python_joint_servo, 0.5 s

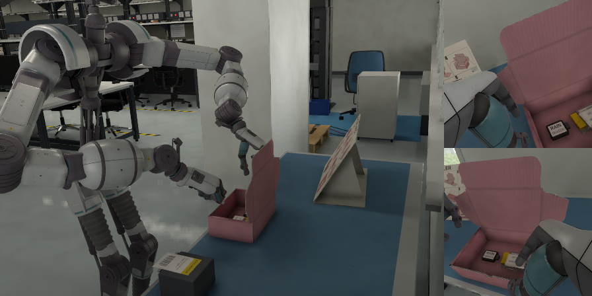R joints 56 57 -78 122 31 -41 90, 525 -66 128, -12 57 -81, 99 4 -12, 13, tips 21 34 152, 23 81 154, 9 54 92. L joints 84 58 -104 122 25 -56 96, 585 160 148, 2 -21 -98, -100 -7 -1, 17, tips 22 -31 153, 23 -84 154, 9 -54 93. Torso joints 548. Base. Camera 1155 -1194 714, -44 85 -30, 90 44 -6
right.servo_j([0.970, 0.995, -1.361, 2.127, 0.548, -0.707, 1.566])
right.gripper.move(0.013)
right.move_thumb(0.021, 0.034, 0.152)
right.move_index(0.023, 0.081, 0.154)
right.move_middle(0.009, 0.054, 0.092)
left.servo_j([1.459, 1.006, -1.809, 2.135, 0.434, -0.979, 1.680])
left.gripper.move(0.017)
left.move_thumb(0.022, -0.031, 0.153)
left.move_index(0.023, -0.084, 0.154)
left.move_middle(0.009, -0.054, 0.093)
torso.move(0.548)
base.move(0.000, 0.000, 0.000)

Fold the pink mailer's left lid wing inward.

right.servo_j([0.866, 0.929, -1.343, 2.036, 0.442, -0.633, 1.632])
right.gripper.move(0.014)
right.move_thumb(0.022, 0.036, 0.153)
right.move_index(0.023, 0.080, 0.154)
right.move_middle(0.008, 0.054, 0.093)
left.servo_j([1.457, 1.181, -1.774, 1.979, 0.582, -0.504, 1.639])
left.gripper.move(0.018)
left.move_thumb(0.021, -0.031, 0.153)
left.move_index(0.023, -0.085, 0.154)
left.move_middle(0.008, -0.054, 0.093)
